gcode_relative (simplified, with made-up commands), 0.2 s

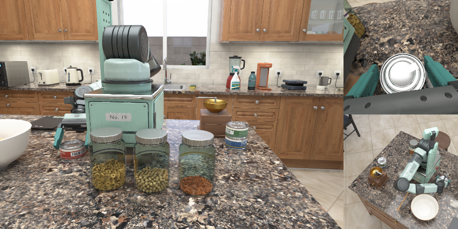R -204 -43 955, 11 -78 -61, -99 -14 0, 94. Camera 200 -750 1250, -8 97 -24, 100 8 1

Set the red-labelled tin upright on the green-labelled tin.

G91 G1 X0.0 Y-5.2 Z-14.9
